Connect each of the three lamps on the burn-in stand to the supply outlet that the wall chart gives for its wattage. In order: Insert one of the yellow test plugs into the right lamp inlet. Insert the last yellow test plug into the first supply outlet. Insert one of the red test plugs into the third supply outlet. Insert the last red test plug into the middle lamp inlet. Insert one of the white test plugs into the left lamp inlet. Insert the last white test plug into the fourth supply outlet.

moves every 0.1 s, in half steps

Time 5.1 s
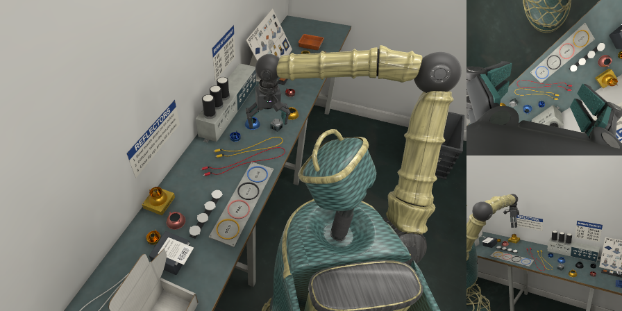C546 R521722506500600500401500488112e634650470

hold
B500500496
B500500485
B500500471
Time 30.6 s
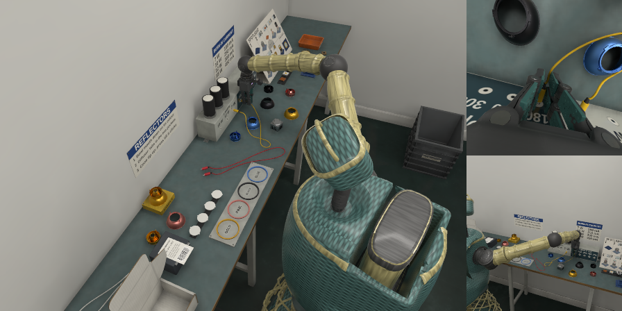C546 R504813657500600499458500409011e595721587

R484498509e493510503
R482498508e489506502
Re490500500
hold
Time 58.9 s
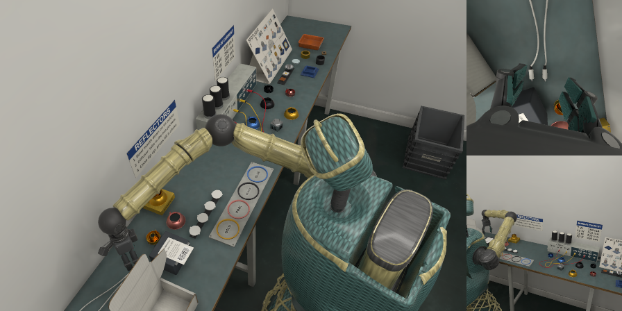C546 R390804418501600500453500588072e478723498

R485532476501492502500
R492520490500496502500
R497510497
hold
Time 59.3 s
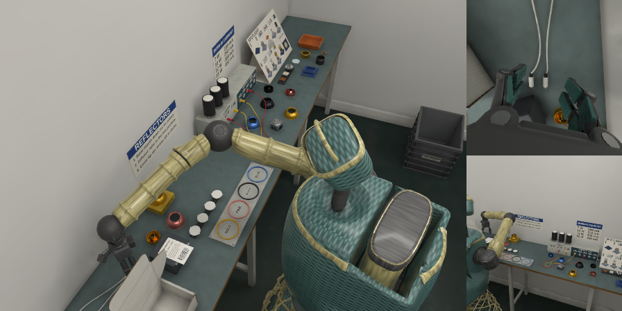C546 R388808415500600500451500587072e476726494

hold
hold
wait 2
R502502500
hold
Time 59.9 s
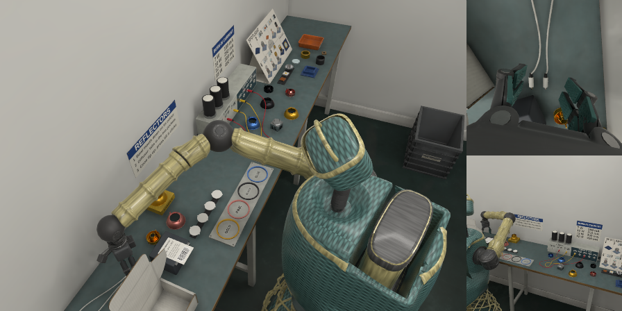C546 R389808415500600500451500587072e476726494

hold
hold
R499512504500498500460
R499526506500494500460
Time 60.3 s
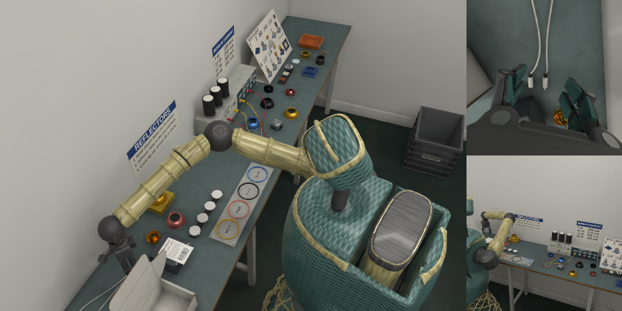C546 R389810416500600500450500586067e476727494

R500544510500492498460
R500554510500492498467e492534506
R500552508500494500500e494534509
R499542504
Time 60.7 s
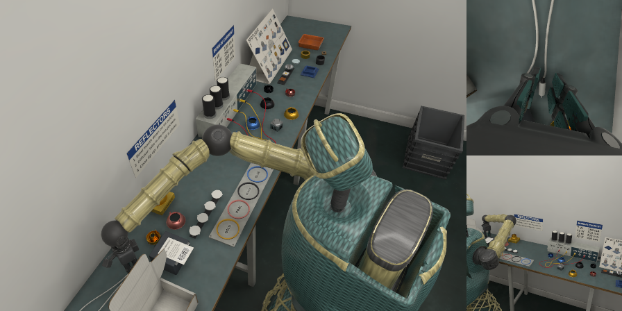C546 R388821418501600500445500584025e475733495

R500528500
R500516498
R502508500
hold
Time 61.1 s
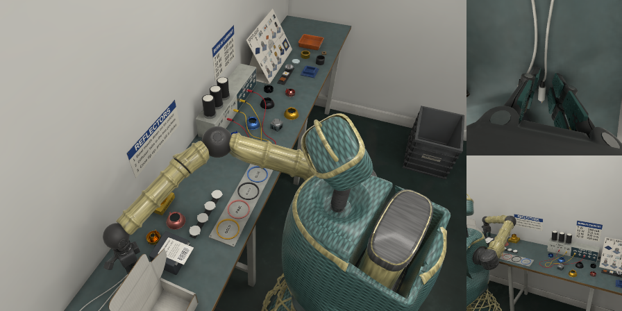C546 R388824418500600500445500584025e474735495

hold
R500500500500500500474
hold
hold
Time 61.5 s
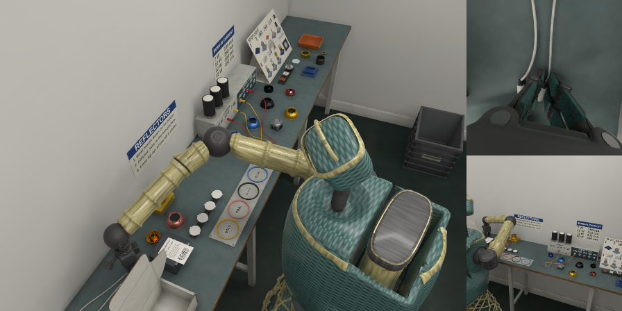C546 R388824418500600500445500584012e475735495

hold
hold
hold
R500490500
R500474500
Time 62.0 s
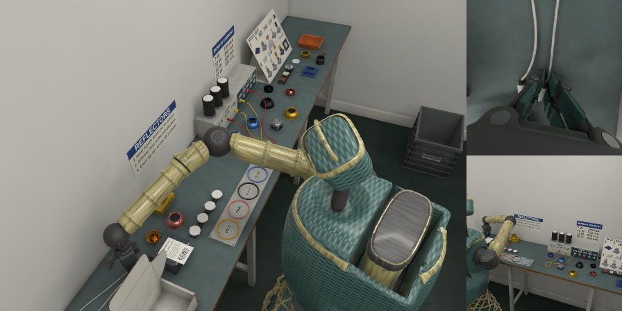C546 R388823418500600500445500584011e475734495

R502448499500502500500
R502424499500504502500e513460507
R502398499500510508500e518442510
R505380497499518512500e526426512
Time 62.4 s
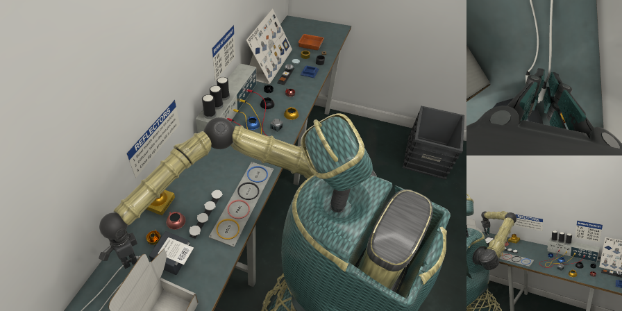C546 R389805417496600500450498587011e477726497

R509366496499522514500e534412512
R512362493496526516500e539410509
R510360494494528517500e543408508
R510360494494528517500e544414506
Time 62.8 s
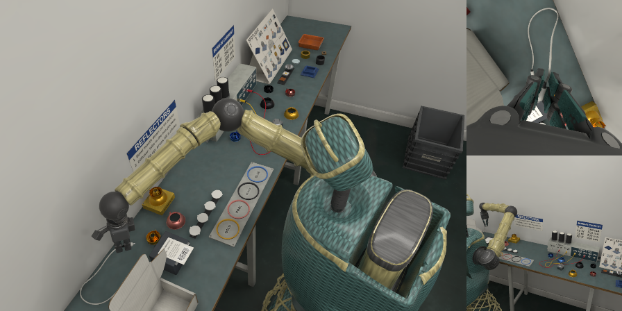C546 R391779416485599499466496594011e486706499

R510360494494526517500e545418502
R510362494494526517500e548422499
R510360492492526517500e548426495
R510360494492526517500e549430493
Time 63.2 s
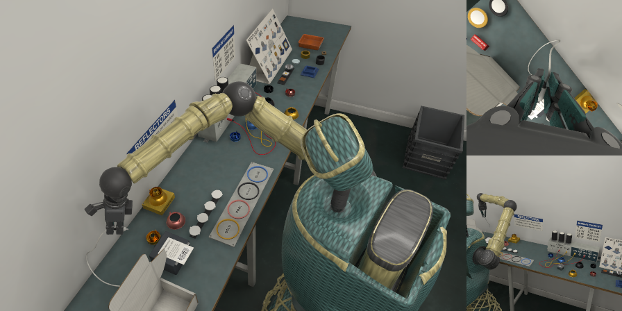C546 R393745415471596498488498599011e496689499

R510360494490526518500e549432491
R510360494490526518500e550436489
R510360494490526518500e548440487
R510360494488526518500e547442482
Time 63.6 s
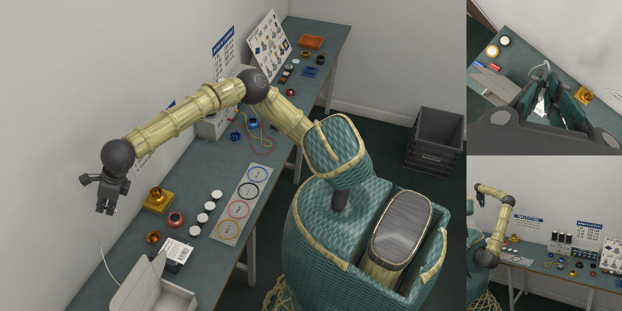C546 R396714413458591498507506600011e506675496

R512364494486524517500e547446482
R512366501486524515500e545452482
R512372511487526513500e542458485
R514382520485526511500e540464489
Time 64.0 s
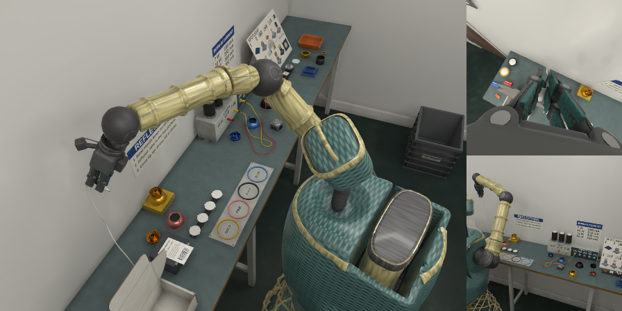C546 R398689414449586497522516596011e516664493

R516394530484526507500e538470496
R520402539483526504500e534474502
R522412548481528502500e535476508
R524420555483528502500e534480514
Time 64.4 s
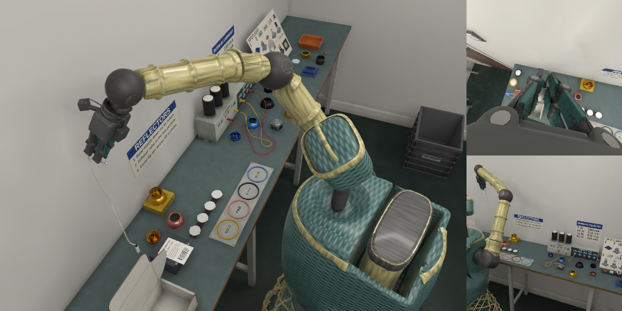C546 R402668422446584497540529587011e524659493

R527430562484528500500
R530438566484528500500
R532448573482526500500
R535454578482526500500
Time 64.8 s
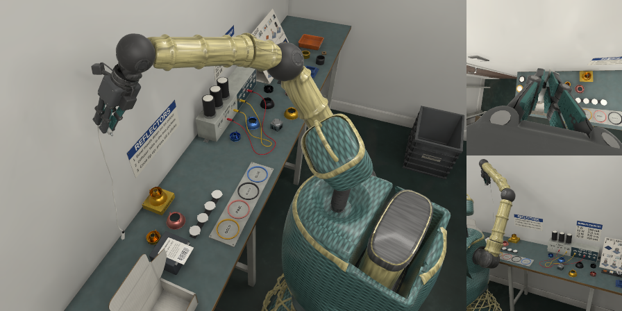C546 R409653438445583496558541570011e532655499

R538464585484526500500e544492549
R539474589484526498500e547496556
R541484596484528498500e551498563
R545490599482528498500
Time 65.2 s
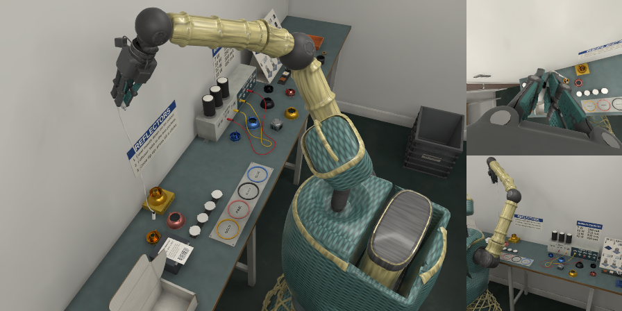C546 R418648458444583497570549551011e543653511

R548494604482526498500
R549496606484526498500
R550498604484526498500e561512565
R548498604484526498500e557516563
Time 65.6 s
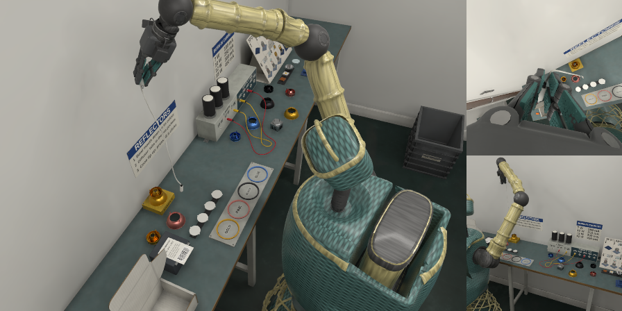C546 R429648480444583497579554530011e556655525

R547500605482526498500e556516558
R548504604482526498500e560516553
R549510598484528498500e558518550
R549520589484528496500
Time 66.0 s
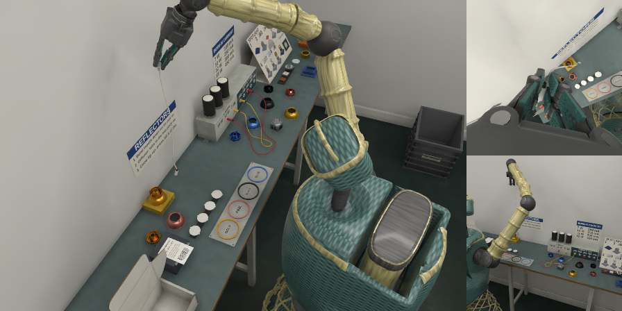C546 R439649502444583497583556506011e569658538

R547532583482528496500
R546544576481528494500
R548558569481530494500e557526546
R550568561481532492500e557528546
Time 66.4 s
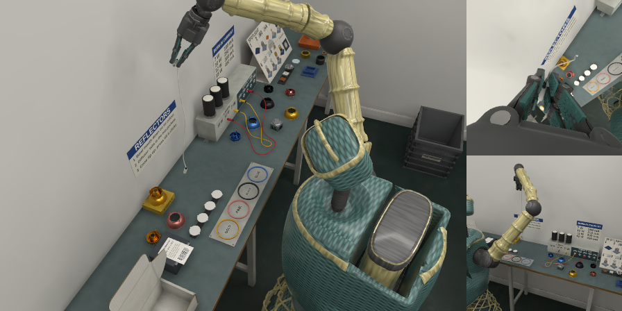C546 R448658517447584497584552484011e582663548

R549582553481532492500e558530542
R549592544482532490500e559530538
R549606536482534490500e558532534
R549614530482536488500e556532532
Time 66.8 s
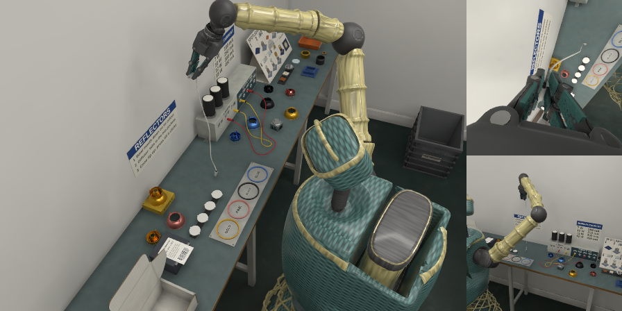C546 R459681528452588498578541453011e595670556

R549622526482536488500e554534531
R550626524482536488500e550532530
R549628526482536488500e547534527
R547626527483538486500e542534524
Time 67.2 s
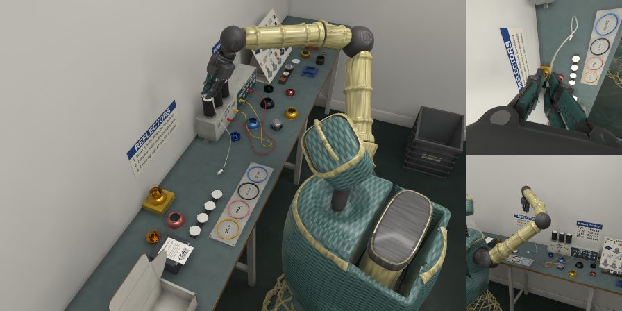C546 R469705533458591498567529432011e606678563

R544624533485538486500e534534522
R538622540485538486500e528532523
R536618549487538485500e522532521
R530616558487540485500e514532520
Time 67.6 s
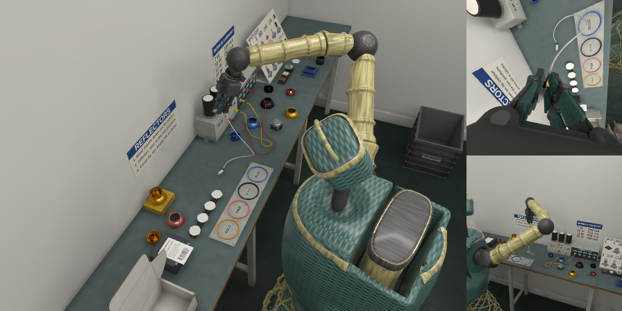C546 R478735544469595498544513411011e613685568

R524614565489540485500e506530520
R522610575491542484500e499528520
R518608580491542484500
R515608584493542484500
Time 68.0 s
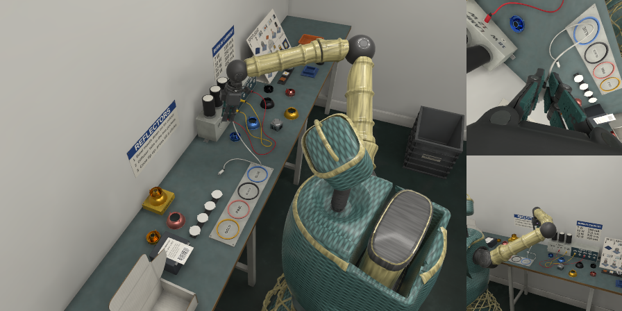C546 R482756558478598498518503402011e613692573

R515606586495542485500e480522516
R515606588495542485500e477524517
R513606587497544485500e469524517
R513604587499542485500e461522516
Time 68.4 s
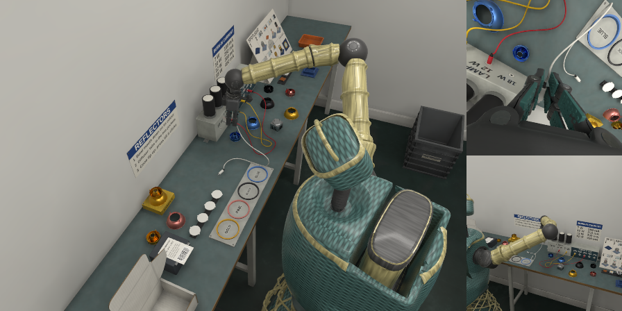C546 R485780577490599499486498401011e608697576

R510600580499538485500e460522515
R508592572501534488500e458522515
R502584560502526490500e460522513
R499574547501518494500e464524512
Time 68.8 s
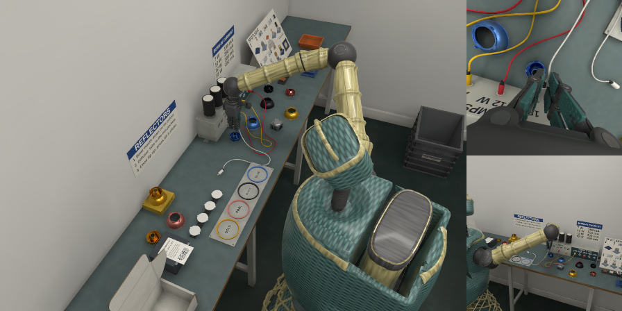C546 R487803594500600500461500408011e599702580

R495558532e473522510
R493544521502502500500e480518508
R493528513
R494514507
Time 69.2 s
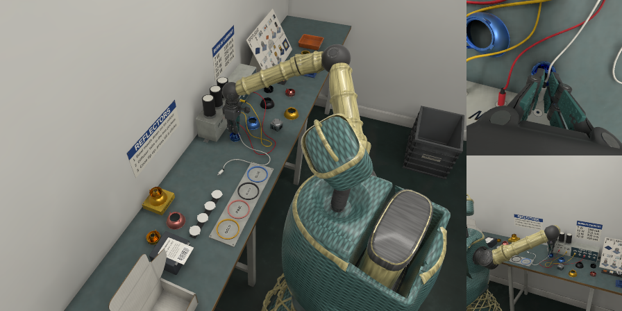C546 R486811599500600500458500409011e595706581

R498506501
hold
hold
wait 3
R499496498
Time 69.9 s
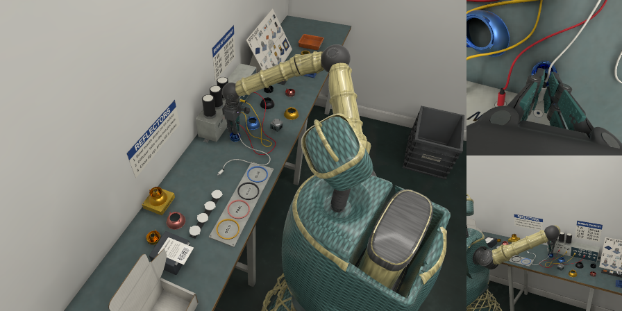C546 R486812599500600500458500409011e594707582

hold
hold
hold
R492502498
R486504499501502502500
